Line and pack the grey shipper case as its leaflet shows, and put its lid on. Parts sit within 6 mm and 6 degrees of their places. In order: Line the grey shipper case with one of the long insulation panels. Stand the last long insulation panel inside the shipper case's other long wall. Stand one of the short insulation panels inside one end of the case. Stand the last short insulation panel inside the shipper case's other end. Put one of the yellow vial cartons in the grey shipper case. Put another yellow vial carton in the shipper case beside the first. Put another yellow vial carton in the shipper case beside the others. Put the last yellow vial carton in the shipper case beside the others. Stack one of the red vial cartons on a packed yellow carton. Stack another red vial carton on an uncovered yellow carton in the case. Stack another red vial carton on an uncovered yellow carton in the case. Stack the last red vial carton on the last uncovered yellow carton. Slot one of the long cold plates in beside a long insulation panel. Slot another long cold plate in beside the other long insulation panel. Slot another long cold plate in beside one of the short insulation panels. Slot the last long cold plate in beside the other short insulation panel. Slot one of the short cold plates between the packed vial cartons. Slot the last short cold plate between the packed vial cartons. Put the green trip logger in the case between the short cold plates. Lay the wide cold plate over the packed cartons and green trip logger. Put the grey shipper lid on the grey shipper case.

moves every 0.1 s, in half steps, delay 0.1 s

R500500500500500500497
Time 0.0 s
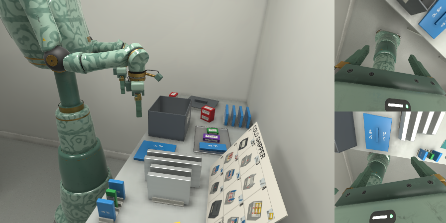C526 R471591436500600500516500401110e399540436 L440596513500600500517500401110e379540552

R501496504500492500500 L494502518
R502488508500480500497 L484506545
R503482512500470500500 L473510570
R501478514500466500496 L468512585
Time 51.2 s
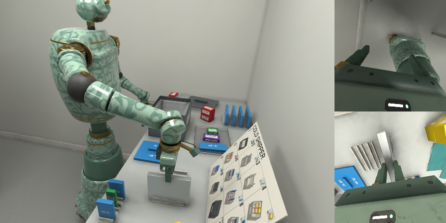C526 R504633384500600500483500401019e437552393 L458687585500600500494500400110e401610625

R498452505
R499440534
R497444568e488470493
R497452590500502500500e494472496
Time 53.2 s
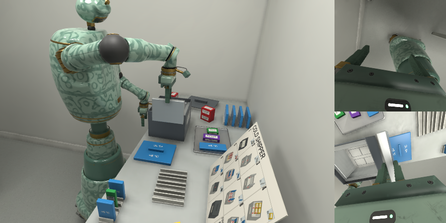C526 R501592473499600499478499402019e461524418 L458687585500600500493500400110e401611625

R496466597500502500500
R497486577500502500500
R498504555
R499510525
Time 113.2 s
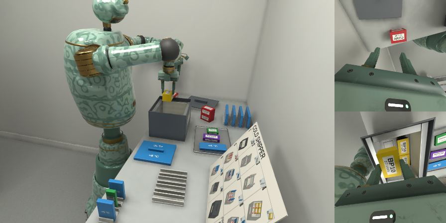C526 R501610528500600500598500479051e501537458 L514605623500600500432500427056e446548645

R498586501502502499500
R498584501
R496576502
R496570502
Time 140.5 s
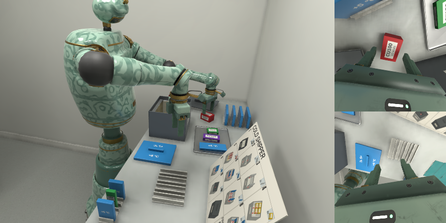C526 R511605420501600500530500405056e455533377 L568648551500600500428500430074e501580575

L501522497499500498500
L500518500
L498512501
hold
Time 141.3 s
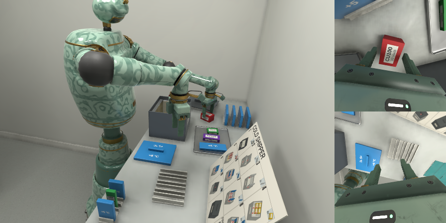C526 R511605420501600500530500405056e455533377 L568652551500600500429500430071e501580573

hold
L498500501500500500497
hold
L500500500500500500497
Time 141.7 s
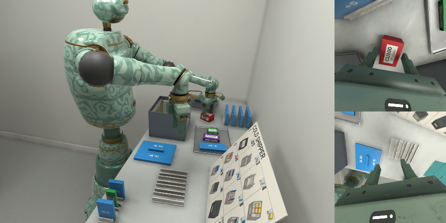C526 R511605420501600500530500405056e455533377 L568652551500600500429500430065e501581573

L500498500
L500498500500500500497
hold
L498498501500500500497
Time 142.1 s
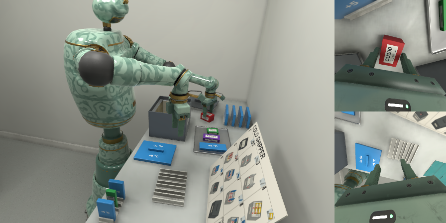C526 R511605420501600500530500405056e455533377 L568652551500600500429500430059e501580573

hold
L498500501500500500497
hold
L499500498500500500497
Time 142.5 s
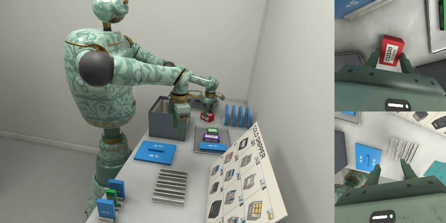C526 R511605420501600500530500405056e455533377 L568652551500600500429500430053e501581573

hold
L500498500500500500497
hold
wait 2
L500474500
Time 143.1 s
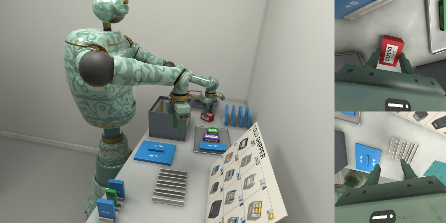C526 R511605420501600500530500405056e455533377 L568652551500600500429500430051e501580573

L500446500
L500418500
L498402501
L496392497500502500500
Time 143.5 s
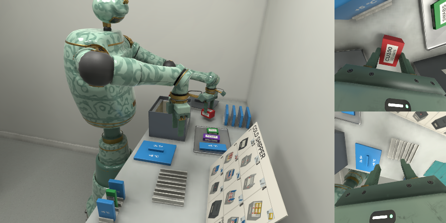C526 R511605420501600500530500405056e455533377 L568639551501600500429500430051e501578579

L490392494500506500500
L475398481500512500500
L457408467500520500500
L441430451501530502500
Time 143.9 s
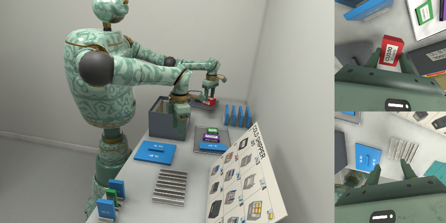C526 R511605420501600500530500405056e455533377 L565618548502600500424501435051e502573585

L430448443499536503500
L426460438499538503500
L424468439501538502500
L423472437501538502500
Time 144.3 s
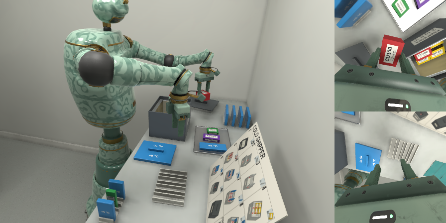C526 R511605420501600500530500405056e455533377 L551607537502600500410501455051e503571588

L423476437499540503500
L423482437499540503500
L423488437499538503500
L424490439499538503500
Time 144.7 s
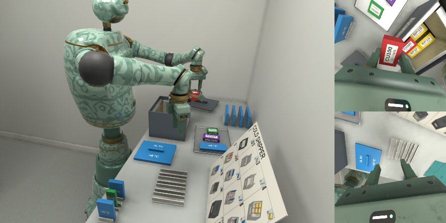C526 R511605420501600500530500405056e455533377 L535603524501600500402501482051e504569585

L424494439499538503500e508502465
L424498439501538502500e507506459
L427504442501536502500e507500459
L444512454500528500500e503498470
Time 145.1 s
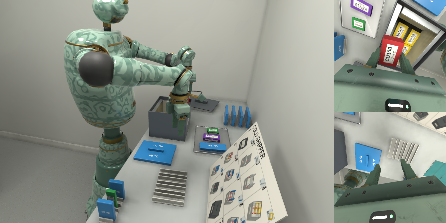C526 R511605420501600500530500405056e455534377 L520603511501600500400501509051e505569577

L460522468498520501500e498510479
L479518484
hold
hold
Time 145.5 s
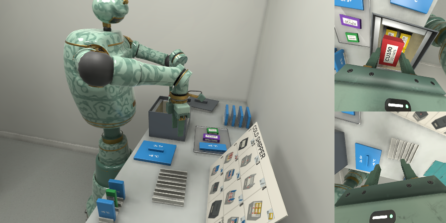C526 R511605420501600500530500405056e455534377 L513606505501600500402501521051e505570575

L498500501
L498504501
L496526502
L496550500
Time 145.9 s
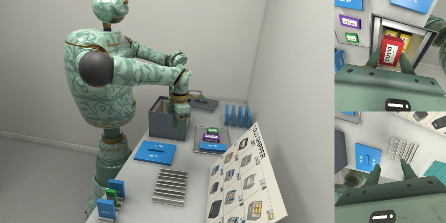C526 R511605420501600500530500405056e455534377 L513608505500600499402500521051e505572575

L497568499e473562495
L497574499e468568493
L497570499e466562494
L500560500500502500500e470550497
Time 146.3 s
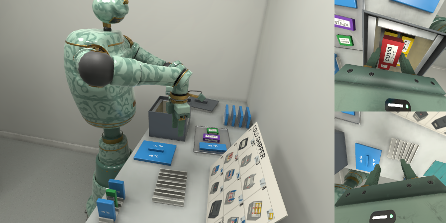C526 R511605420501600500530500405056e455534377 L512623505500600500402500521051e498585574

L501552502e472542498
L502546504
L504534503
L504524503
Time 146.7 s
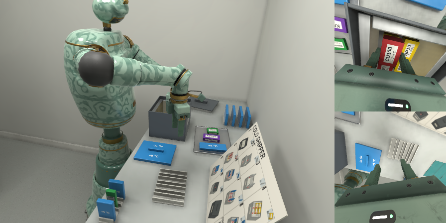C526 R511605420501600500530500405056e455533377 L513633506500600500402500522051e493593574

L503510501
hold
hold
hold
L498500501500500500506
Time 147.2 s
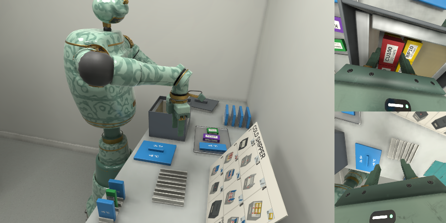C526 R511605420501600500530500405056e455533377 L513634506500600500402500522051e493594573

hold
hold
hold
L500492500
L500482500
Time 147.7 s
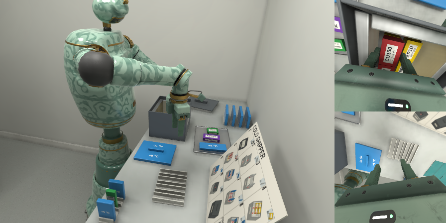C526 R511605420501600500530500405056e455533377 L513634506500600500402500522057e493593574

L500460500
L500436500
L499414503e538438506
L501398506e542422509
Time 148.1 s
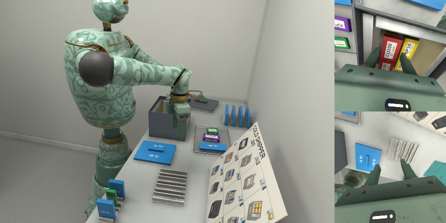C526 R511605420501600500530500405056e455533377 L513624506500600500402500522057e499584575

L499412530e532430529
L497450568500502500500e510458566
L497486599500504500503e485490594
L499506612501504502500e467508602
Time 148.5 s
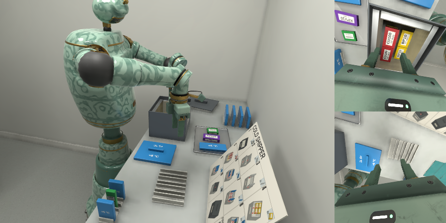C526 R511605419501600500530500405056e455534377 L513610515501600499403501523057e501575587

L499518614501504502503e455518600
L497522613e446520600
L497522613500504500500e439518594
L497522613500504500500e432514589
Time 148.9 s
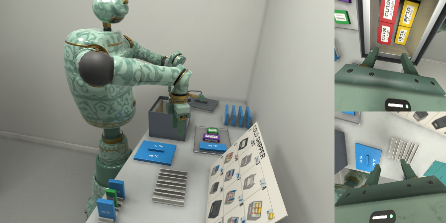C526 R511605420501600500530500405056e455534377 L513613538501600499403501525063e490579607

L497522613503504501504e427512582
L497522613503504501500
L497522613501504502500
L498522614500504500500
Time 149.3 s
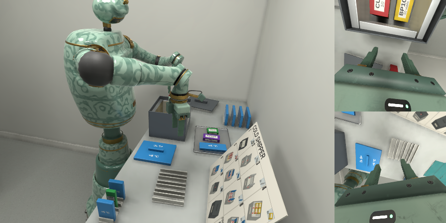C526 R511605420501600500530500405056e455534377 L512618562500600500404500528067e474580624

L499520612502504499503e419490557
L499520612502504499500e422486551
L498520610e427476547
L498520610500504500500e433468541
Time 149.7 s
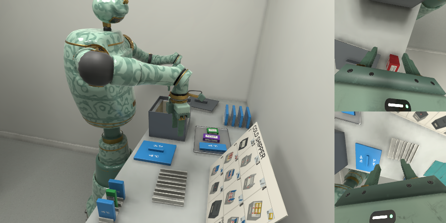C526 R511605420501600500530500405056e455534377 L512622585500600500405500531070e458577635

L498522610500504500504
L497528608502504499500
L498538588502504499500
L498550555
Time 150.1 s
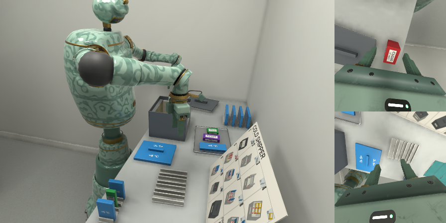C526 R511605420501600500530500405056e455534377 L512627608500600500406500534074e447570641

L498546523
L497524508
hold
hold
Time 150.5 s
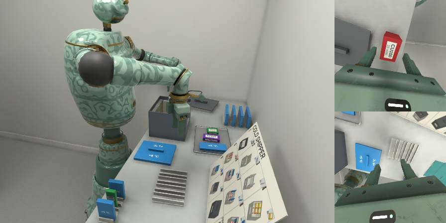C526 R511605420501600500530500405056e455534377 L512635613500600500406500534074e445571641

hold
L502510499
L502520499500502500500
L502522499502502499500
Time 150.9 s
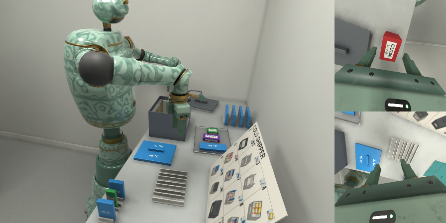C526 R511605420501600500530500405056e455534377 L512636613500600500406500535074e445573640

L501520497e496524491
L499516498e498520492
L499512498
hold
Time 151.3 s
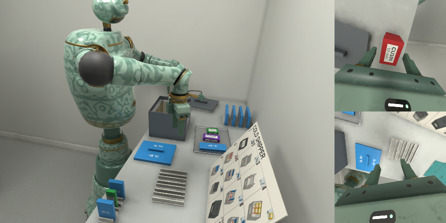C526 R511605420501600500530500405056e455534377 L512640613501600501406500535074e445577639

L501500502
L498500501500500500497
L498500501
L500500500500500500497
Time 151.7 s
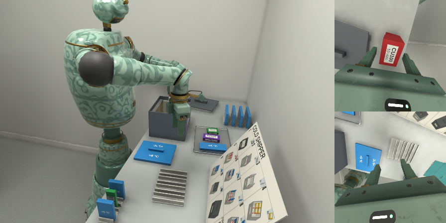C526 R511605420501600500530500405056e455534377 L512641613501600501406500535071e445577639

hold
L500498500500500500497
hold
L500498500500500500497
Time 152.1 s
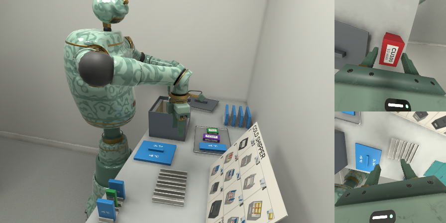C526 R511605420501600500530500405056e455534377 L512640613501600501406500535065e445577639

hold
L498500501500500500497
hold
L500500500500500500497
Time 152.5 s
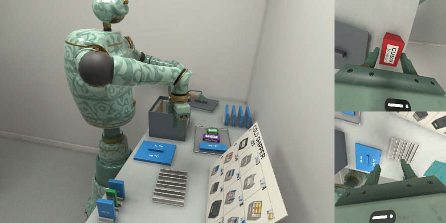C526 R511605420501600500530500405056e455534377 L512640613500600501406500535059e445577639

hold
L499500498500500500497
hold
L498500501500500500497
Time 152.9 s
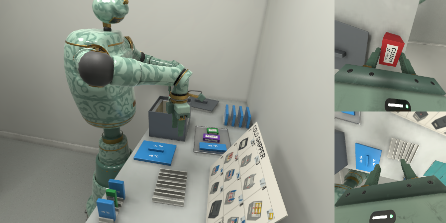C526 R511605420501600500530500405056e455534377 L512641613500600501406500535053e445577639

hold
hold
L500498500
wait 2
L499476494
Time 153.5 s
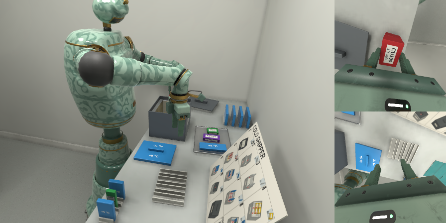C526 R511605420501600500530500405056e455534377 L512641613500600501406500535051e445577639

L497452484
L494436461500498500500
L492432437
L491428422500496500500
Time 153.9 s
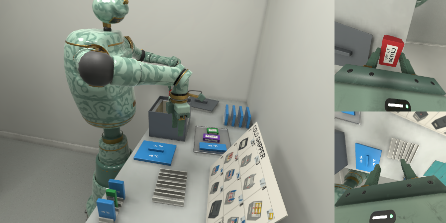C526 R511605420501600500530500405056e455534377 L511629605501600501406500534051e448572640

L490428420500496500500
L490430416498496501500
L489434412498496501500
L489438408500496500500
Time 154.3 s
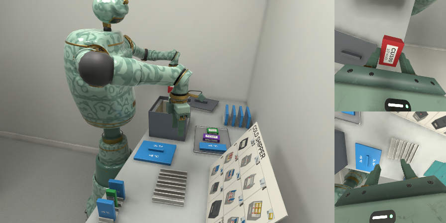C526 R511605420501600500530500405056e455534377 L509615588501600501405501531051e457571638

L487444404500496500500
L488452401499496503500
L487460400499496503500
L487468395498494501500e588494438
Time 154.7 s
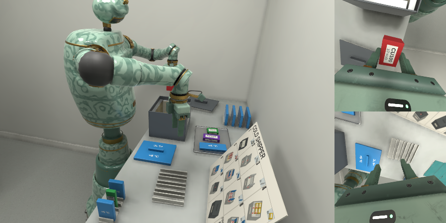C526 R511605420501600500530500405056e455534377 L506605568500600501404500528051e475569629

L485476396e580496432
L484486394500496500500e580494421
L484492394500494500500e574494415
L485500392498494501500
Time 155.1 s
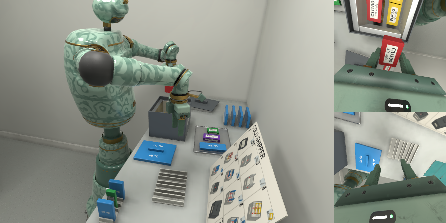C526 R511605420501600500530500405056e455533377 L503601546500600501403500524051e492568613

L485506396498494501500
L488518421
L492528446497498499500
L495522476
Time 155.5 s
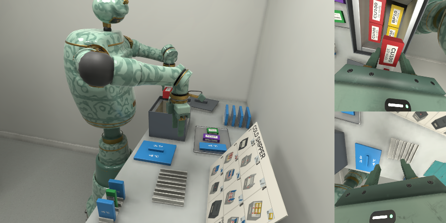C526 R511605420501600500530500405056e455533377 L501605529500600501402500522051e500570598

L498508492
hold
hold
L498528501e485536501
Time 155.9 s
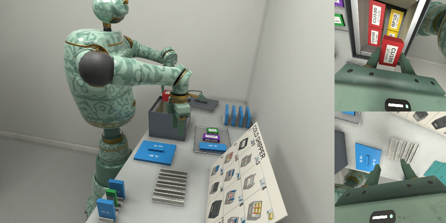C526 R511605420501600500530500405056e455534377 L501606528500600500402500522051e500571597

L499558503498498501500
L498574505
L500572504
L498566501499500498500e459564498
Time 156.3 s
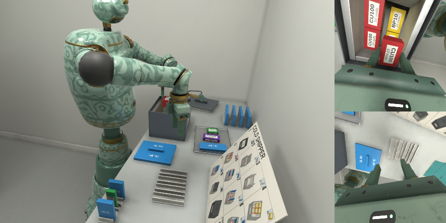C526 R511605420501600500530500405056e455533377 L501620528499600499402500521051e493584598

L497560499
L496552497
L496544497
L495532498
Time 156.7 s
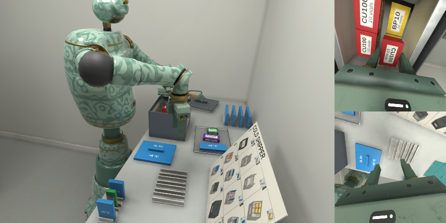C526 R511605420501600500530500405056e455533377 L501631528500600499402500521051e486594597

L495522498
L496510500
hold
hold
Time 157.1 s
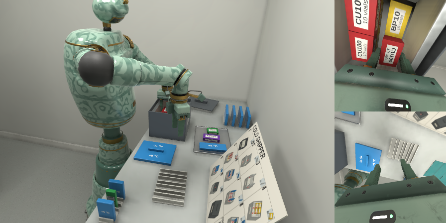C526 R511605420501600500530500405056e455533377 L500634528500600499402500521051e484596596

hold
L500500500500500500505
hold
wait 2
L498492501
